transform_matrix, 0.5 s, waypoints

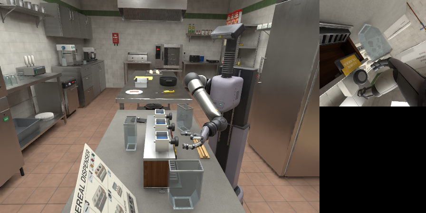R 603 112 186, 72 -70 -3, 68 71 -17, 65, tips 12 1 105, 20 78 106, 6 78 106, -8 34 55. Base. Camera 1146 510 563, -66 -67 -33, -72 70 2
matrix: -0.139 0.682 0.718 0.603 -0.107 0.710 -0.696 0.112 -0.985 -0.174 -0.025 0.186; gripper: 0.065; thumb: 0.012 0.001 0.105; index: 0.020 0.078 0.106; middle: 0.006 0.078 0.106; ring: -0.008 0.034 0.055
base: 0.000 0.000 0.000

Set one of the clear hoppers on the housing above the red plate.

matrix: -0.297 0.919 0.259 0.610 0.388 0.364 -0.846 0.049 -0.872 -0.151 -0.465 0.259; gripper: 0.076; thumb: 0.012 -0.005 0.105; index: 0.020 0.084 0.106; middle: 0.006 0.084 0.105
